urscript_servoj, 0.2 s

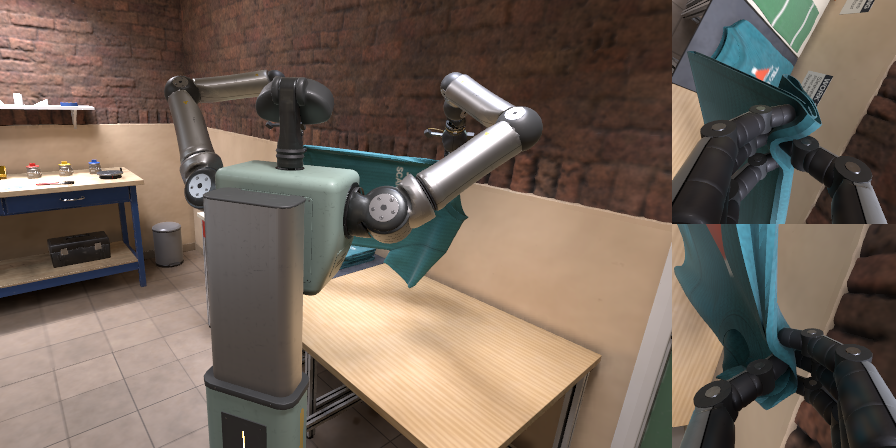R joints 148 51 -117 98 -76 10 135, 628 -328 541, 63 1 -78, 78 0 63, 1, tips 0 -5 142, 23 4 144, 0 14 147, -23 5 144. L joints 152 39 -121 102 -70 12 -29, 628 240 546, 65 1 -76, 76 1 65, 0, tips 0 3 141, 23 0 143, 0 -14 148, -23 -3 144. Torso joints 789. Base. Camera -808 -421 737, 90 31 -30, 34 -94 4
servoj([2.5827, 0.8832, -2.0360, 1.7069, -1.3273, 0.1811, 2.3633]) # right
rq_move(253) # right
set_thumb([0.000, -0.005, 0.142]) # right
set_index([0.023, 0.004, 0.144]) # right
set_middle([0.000, 0.014, 0.147]) # right
set_ring([-0.023, 0.005, 0.144]) # right
servoj([2.6448, 0.6839, -2.1157, 1.7812, -1.2178, 0.2077, -0.4988]) # left
rq_move(255) # left
set_thumb([0.000, 0.003, 0.141]) # left
set_index([0.023, 0.000, 0.143]) # left
set_middle([0.000, -0.014, 0.148]) # left
set_ring([-0.023, -0.003, 0.144]) # left
set_torso([0.789])
set_base([0.000, 0.000, 0.0000])

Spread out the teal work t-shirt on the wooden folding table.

servoj([2.5832, 0.8834, -2.0361, 1.7072, -1.3284, 0.1806, 2.3629]) # right
rq_move(255) # right
set_thumb([0.000, 0.014, 0.129]) # right
set_index([0.023, -0.004, 0.140]) # right
set_middle([0.000, -0.004, 0.140]) # right
set_ring([-0.023, -0.003, 0.140]) # right
servoj([2.6453, 0.6854, -2.1158, 1.7823, -1.2181, 0.2067, -0.4988]) # left
set_thumb([0.000, -0.015, 0.130]) # left
set_index([0.023, 0.005, 0.140]) # left
set_middle([0.000, 0.006, 0.139]) # left
set_ring([-0.023, 0.006, 0.140]) # left
set_base([-0.009, 0.019, -0.1236])
